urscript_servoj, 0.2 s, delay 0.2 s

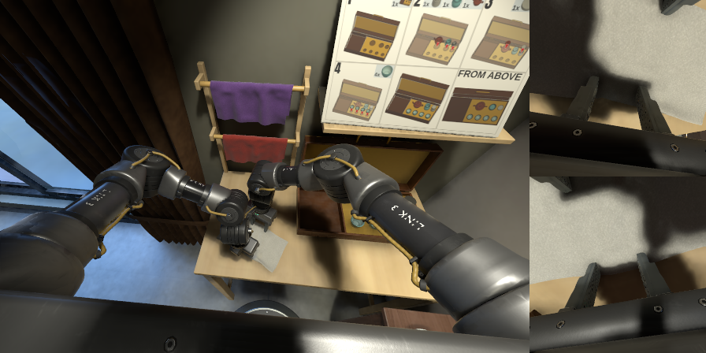R joints 72 -15 -125 56 -54 9 12, 463 54 14, -11 6 -99, 43 90 0, 50. L joints 67 14 -117 105 -60 -36 152, 370 97 15, 11 -5 -99, -44 -90 0, 50. Torso joints 889. Base. Head 5 52. Camera 125 6 758, 62 5 -78, 8 -100 0
servoj([1.2628, -0.2574, -2.1780, 0.9796, -0.9429, 0.1503, 0.2136]) # right
rq_move(139) # right
servoj([1.1626, 0.2357, -2.0372, 1.8256, -1.0487, -0.6303, 2.6455]) # left
rq_move(139) # left
set_torso([0.889])
set_base([0.000, 0.000, 0.0000])
set_head([0.0788, 0.8991])

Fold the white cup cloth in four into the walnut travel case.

servoj([1.2710, -0.2496, -2.1612, 1.0258, -0.9519, 0.1253, 0.2395]) # right
servoj([1.1661, 0.2404, -2.0357, 1.8553, -1.0677, -0.6414, 2.6728]) # left
set_head([0.0777, 0.8982])
